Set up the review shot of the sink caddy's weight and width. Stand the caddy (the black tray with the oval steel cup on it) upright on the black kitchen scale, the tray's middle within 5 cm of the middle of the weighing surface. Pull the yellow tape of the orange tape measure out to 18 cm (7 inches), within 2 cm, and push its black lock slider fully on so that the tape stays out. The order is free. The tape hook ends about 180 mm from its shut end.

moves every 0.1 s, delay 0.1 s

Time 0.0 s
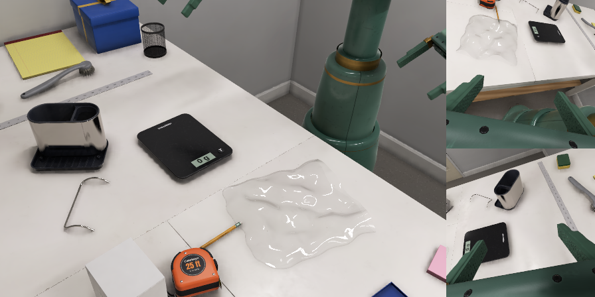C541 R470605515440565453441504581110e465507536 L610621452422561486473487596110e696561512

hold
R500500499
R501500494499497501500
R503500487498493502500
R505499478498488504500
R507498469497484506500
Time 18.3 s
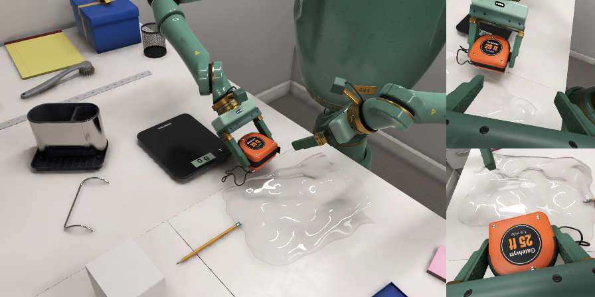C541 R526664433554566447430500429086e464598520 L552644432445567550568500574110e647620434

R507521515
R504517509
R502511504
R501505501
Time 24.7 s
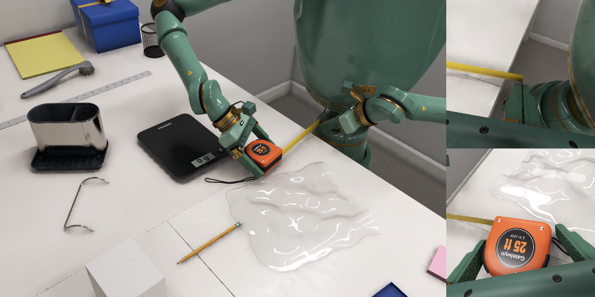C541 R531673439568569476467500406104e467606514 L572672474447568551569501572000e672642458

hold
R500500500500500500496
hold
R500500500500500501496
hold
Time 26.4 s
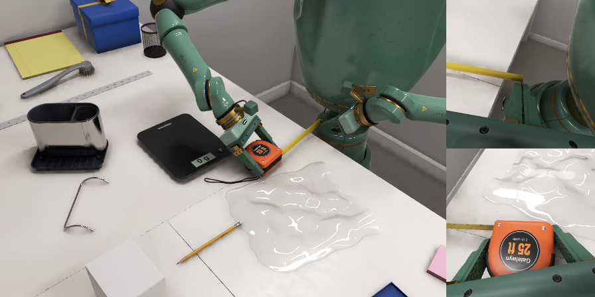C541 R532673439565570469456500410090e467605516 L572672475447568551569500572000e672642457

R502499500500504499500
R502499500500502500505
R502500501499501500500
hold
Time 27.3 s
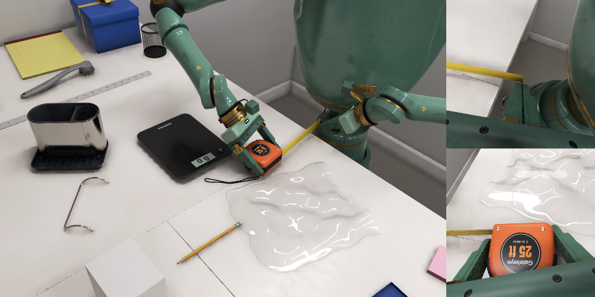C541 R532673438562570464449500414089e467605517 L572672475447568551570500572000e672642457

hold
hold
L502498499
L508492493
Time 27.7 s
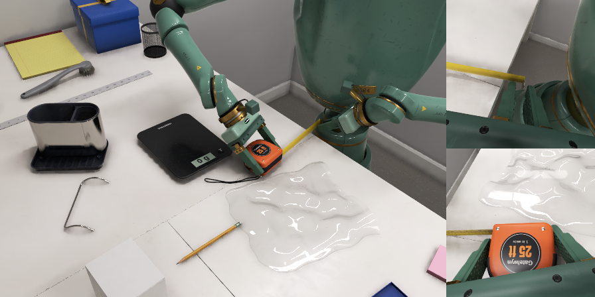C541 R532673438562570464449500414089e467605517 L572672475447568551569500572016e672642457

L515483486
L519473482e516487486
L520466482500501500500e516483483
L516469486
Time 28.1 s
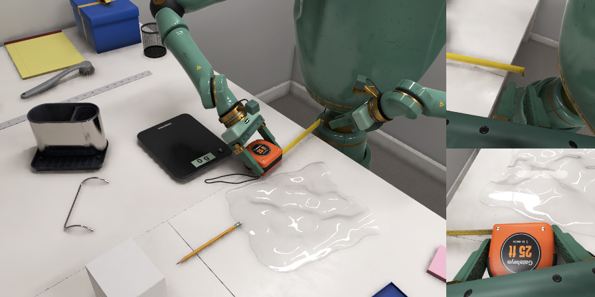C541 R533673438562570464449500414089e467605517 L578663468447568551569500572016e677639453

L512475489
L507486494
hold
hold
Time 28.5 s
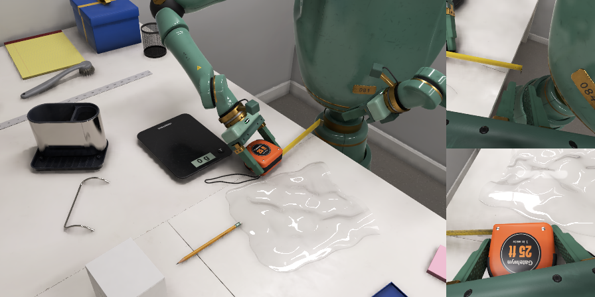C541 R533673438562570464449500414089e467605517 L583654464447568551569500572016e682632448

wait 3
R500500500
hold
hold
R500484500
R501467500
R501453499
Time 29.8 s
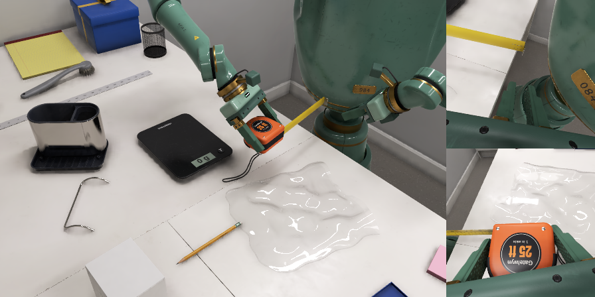C541 R529652434560570461446500416088e462588515 L583654464447568551570500572016e681632447

R465496452499517500500
R464498452499518500500
R464498452499518500500
R464499453500517500500
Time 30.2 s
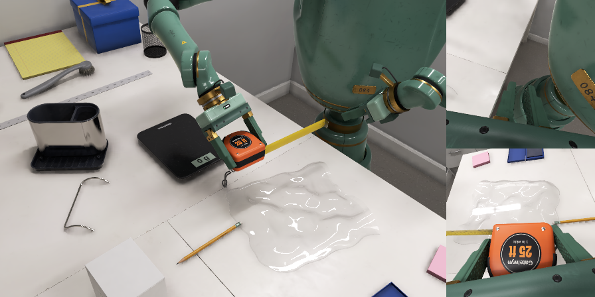C541 R515650414549569447427500432088e464599511 L582654464447568551570500572016e681632447

R464499453500517500500
R465500454499518500500
R465499454499518500500
R465499455500517500500
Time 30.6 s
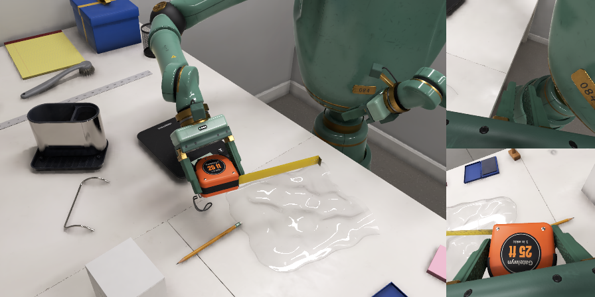C541 R500650393535570437412501453088e469609500 L582654464447568551570500572016e681632447

R467499459500516501500
R474499468499513501500
R482498477499509500500
R491499489
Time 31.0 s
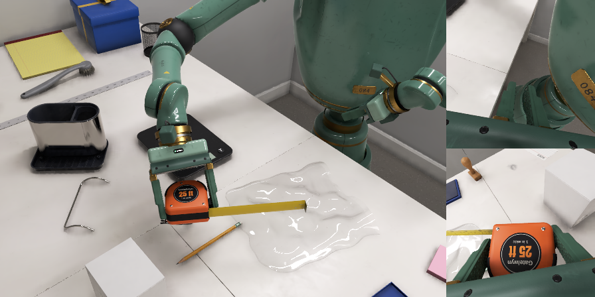C541 R486651375519570431404500474088e474613487 L582654464447568551570500572016e681632447

hold
R500498501500501501500
R500498501
hold
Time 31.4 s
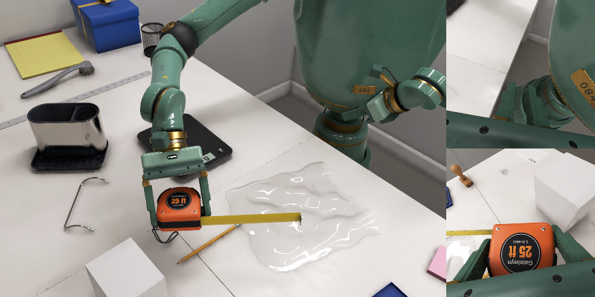C541 R484651372516570430403500478088e476613484 L582654464447568551570500572016e681632447

R501500499
R505507491
R509515482
R513521476
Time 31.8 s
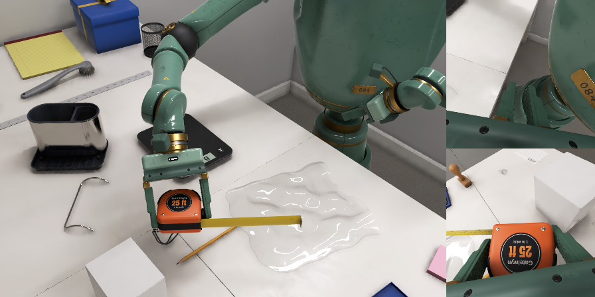C541 R485652371516570430403500478088e477614482 L582654464447568551570500572016e681632447

R515523474
R514524475
R512523478
R510522482500501499500
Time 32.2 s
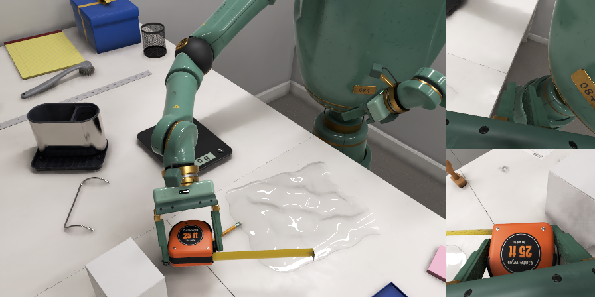C541 R491662359516570430403500477088e487618471 L582654464447568551570500572016e681632447

R508521487
R505516493
R502511498
R501505500
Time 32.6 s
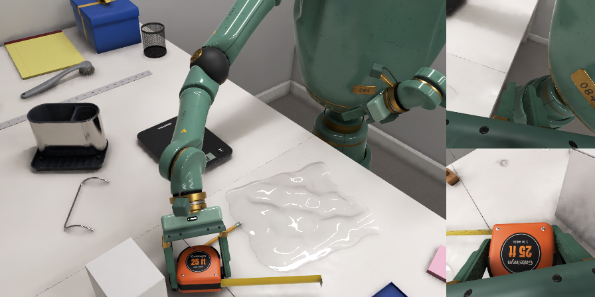C541 R494672353517570430403500477088e496619463 L582654464447568551570500572016e681632447

R500504500500500500515
hold
hold
R501500501
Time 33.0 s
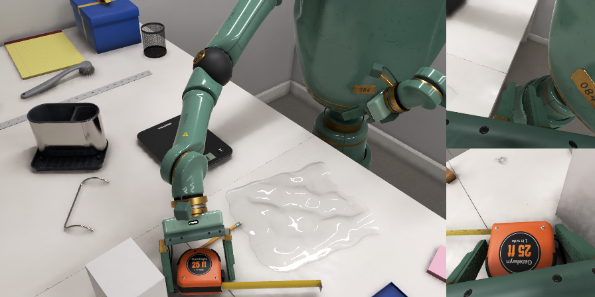C541 R494673353516569430403500477104e497619462 L582654464447568551570500572016e681632448

hold
hold
hold
R498484506
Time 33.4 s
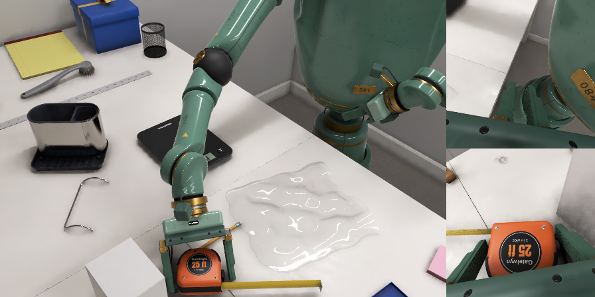C541 R494673353516569430403500477104e497620462 L582654464447568551570500572016e681632447

R497468514
R494460522e471496527
R490461527501503500500
R482471533503510498500
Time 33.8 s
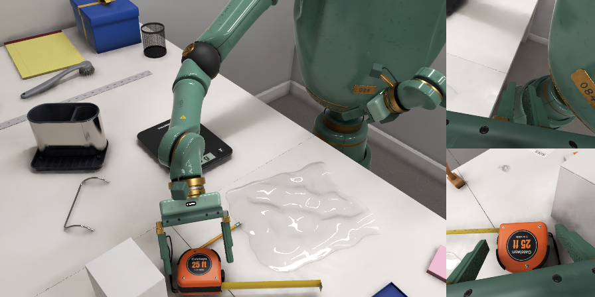C541 R492663358516569430402500478104e488619470 L582654464447568551570500572016e681632447

R475483539504517497503
R471490544505521497500
R469493545505522497500
R468494545505522497500
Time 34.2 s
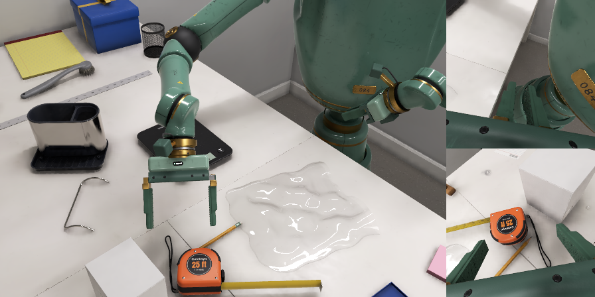C541 R482654374501573431400503502107e477615485 L582654464447568551570500572016e681632447

R468494545506522496500
R468494546506522496500
R468495546506522497500
R469495546505522497500
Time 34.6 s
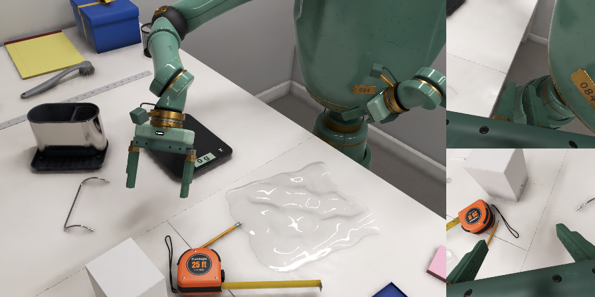C541 R468651394483578439407507535107e469608500 L582654464447568551570500572016e681632447

R468494547505522497500
R469494546506522497500
R470494545506522497500
R472495544506521497500e492421505
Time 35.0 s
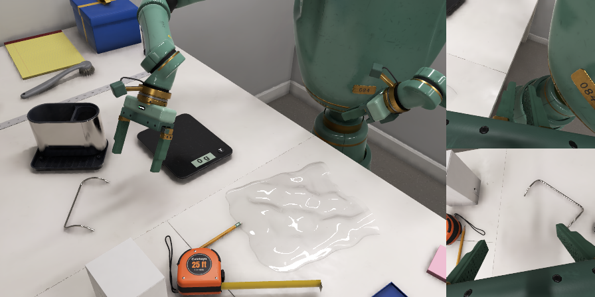C541 R454649414468582453424507564107e463593512 L582654464447568551570500572016e681632447

R475496543506520497503e500416495
R471494546506522497500e507431495
R469492546505523497500
R469489540503522500500
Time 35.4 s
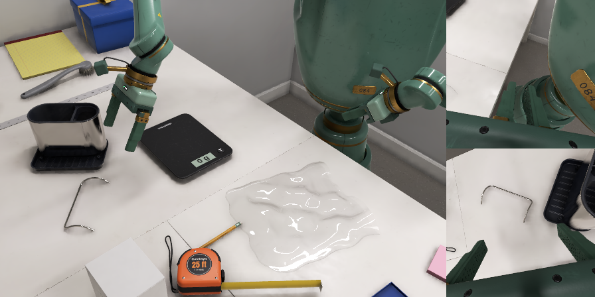C541 R441647434459587471448504585110e462562512 L583654464447568551570500572016e681633447

R470486530502520504500 L500499500
R470483523501520508500
R470481518500519511500
R472480515499518511500
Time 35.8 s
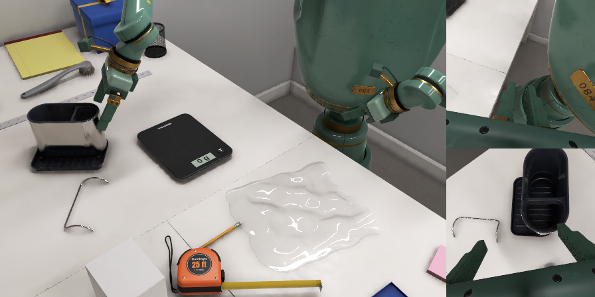C541 R428641448449585487477501597110e465552514 L583654464447568551570500572016e681633447

R476482512499515510500
R485488507500509507500
hold
hold
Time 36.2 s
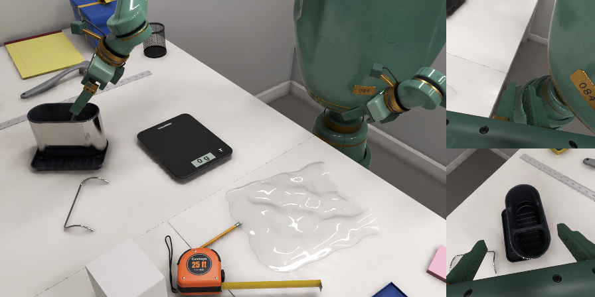C541 R418634453436577499498500600110e465550512 L583654464447568551570500572016e681633447

R500500500500500500500
R499501500
R494509502
R488519503
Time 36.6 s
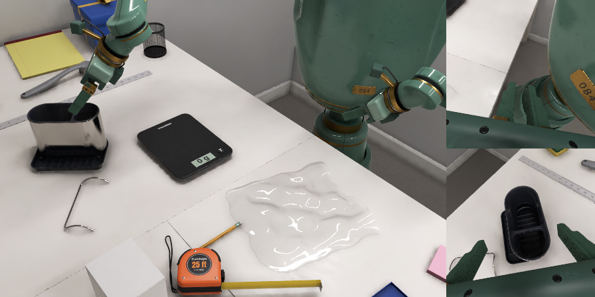C541 R418634453435576499499500600110e465551512 L583654464447568551570500572016e682633447

R482528504
R479531505
R481529504
R486523503
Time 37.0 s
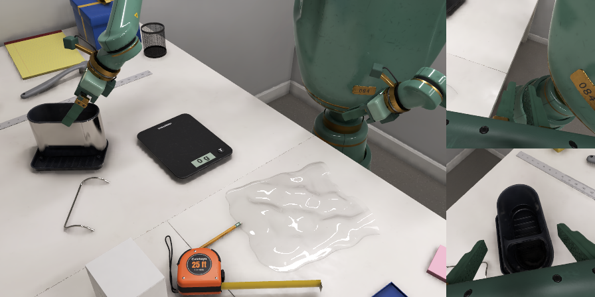C541 R410645455436576499498500600110e463561512 L583654464447568551569500572016e682633447

R489518502
R491514501
R495509501
R498504500
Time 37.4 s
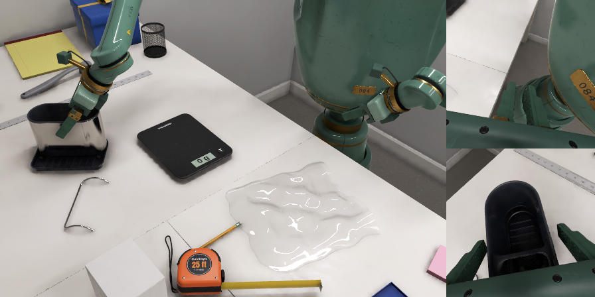C541 R406653456436577499498499600110e461571513 L583654464447568551570500572016e682633447

hold
hold
R500499500499500500460
R500500500500500500460
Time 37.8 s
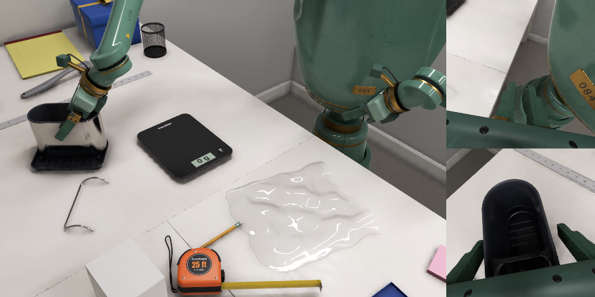C541 R405655456435576499498500600110e461573513 L583654464447568551570500572016e682633447

R500500501500500500460
R500500501500500500490
R501500500500500500490
R500500500500500500490
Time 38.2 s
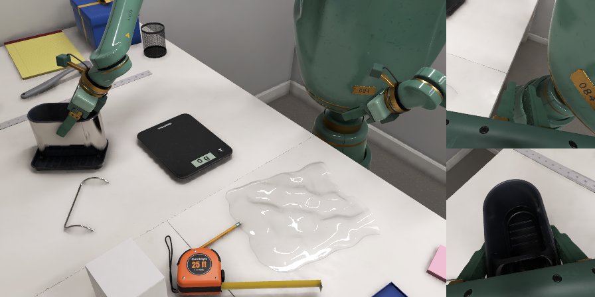C541 R405655456435576499498500600082e461572513 L583654464447568551570500572016e682633447

hold
hold
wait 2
R501485500
R505472501500501500500
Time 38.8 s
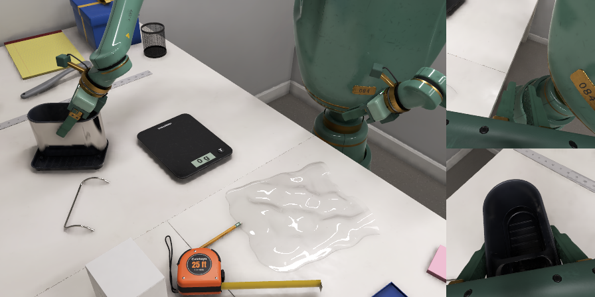C541 R405655456436577499498500600082e461573513 L583654464447568551570500572016e681633447

R520471503500506500500
R537481506500512500500
R547490508500516500500
R551497509501518500500e501495490
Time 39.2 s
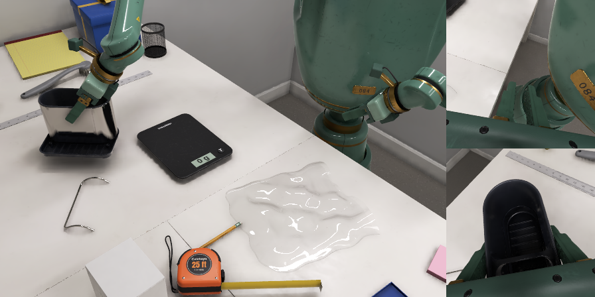C541 R415645457436576507510500599082e463561512 L583654464447568551570500572016e681633447

R552500508501518499500
R553500508500517499500e501499484
R555500509500518499500e503495478
R554500508500518499500
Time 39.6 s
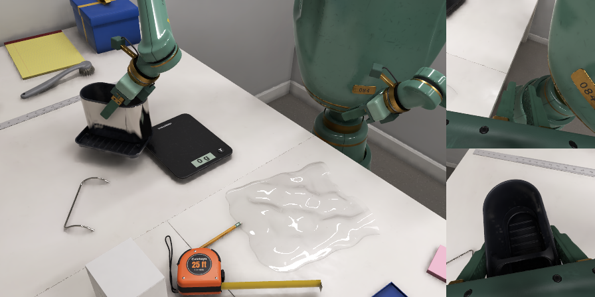C541 R438644461440576523536500593082e463559506 L582654464447568551570500572016e681632447

R555500508500518499500
R554500508501517499500
R553500509501517499500
R548500508500516500500
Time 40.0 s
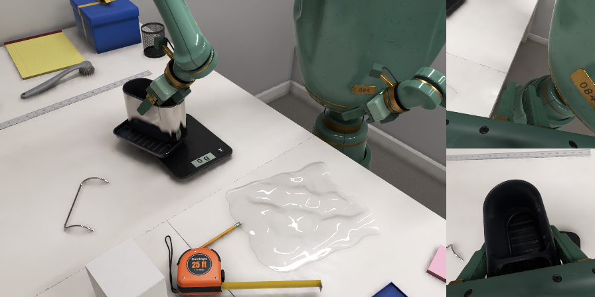C541 R461644464448576539560500580082e465558495 L582654464447568551570500572016e681632447

R538499506500513500500
R528499504500509499500
R515499502500505499500
hold
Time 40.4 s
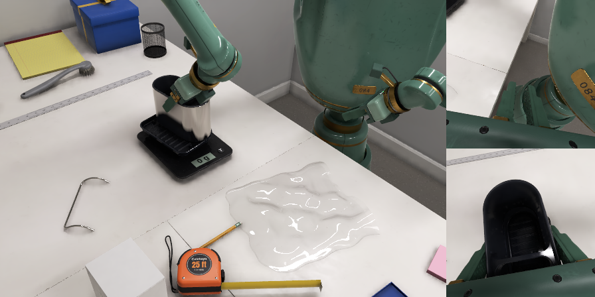C541 R475644466455576547572500569082e467559487 L583654464447568551570500572016e681632447

R501499501
hold
hold
R501505500
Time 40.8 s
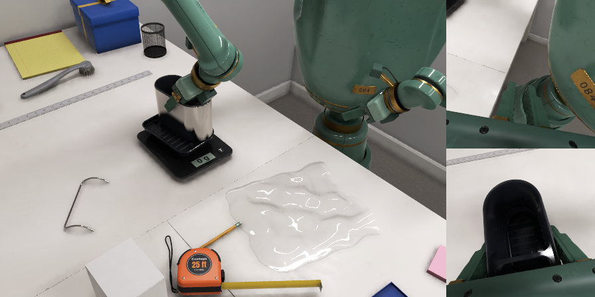C541 R476644466456576547573500569082e467559487 L583654464447568551570500572016e682632447

R501512500
R501513500
R501511500
R500507500
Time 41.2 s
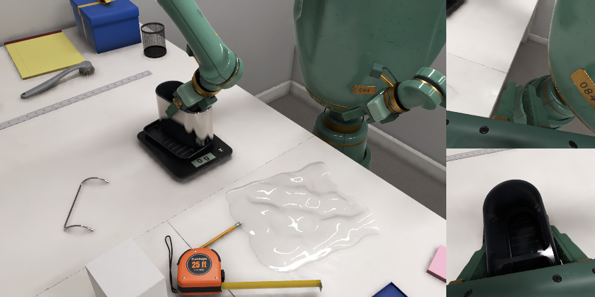C541 R476649466455576547573500569082e467561485 L583654464447568551570500572016e682632447

R500505501500500499529
hold
R499504501
hold
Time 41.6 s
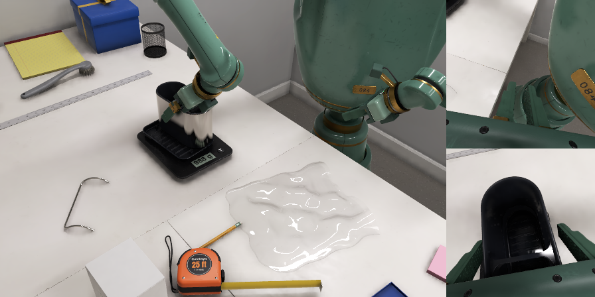C541 R476651466455576547573501569110e467562484 L583654464447568551570500572016e682632447

hold
hold
R503490497
R507478493
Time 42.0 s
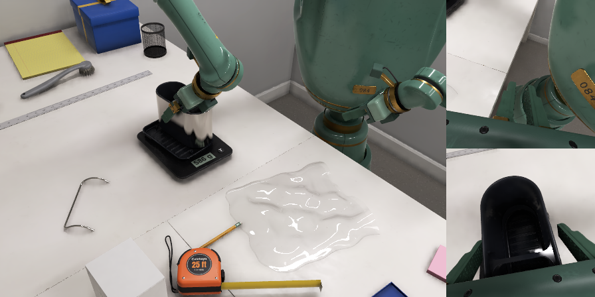C541 R476650466456576547573500569110e467562484 L583654464447568551570500572016e682632447

R511468490
R512464488e506483497
R512463488
R511466489501500500500
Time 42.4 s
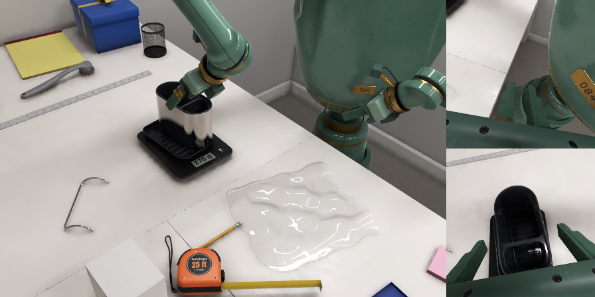C541 R481636461456577547573501568110e469556483 L583654464447568551570500572016e682632447

R510472491
R508479494
R504489497
hold
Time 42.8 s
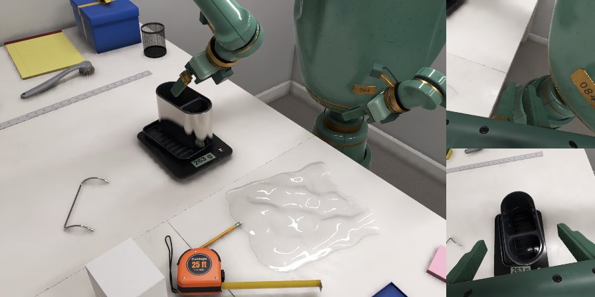C541 R484626457456576547573500568110e472548482 L583654464447568551570500572016e682632447

hold
hold
hold
hold
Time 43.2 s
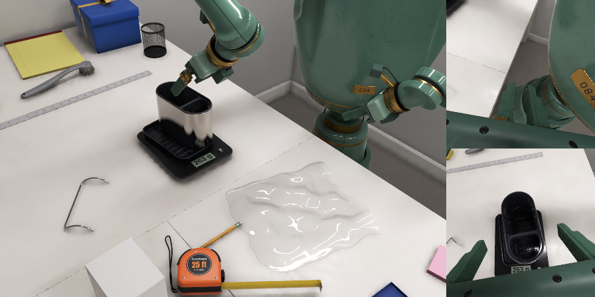C541 R485626457456576547573500568110e473548482 L583654464447568551570500572016e682632447

hold
hold
hold
hold
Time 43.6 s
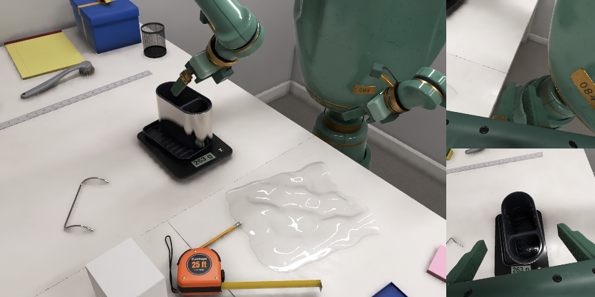C541 R485626457456576547573500568110e473548482 L583654464447568551570500572016e682632447

done
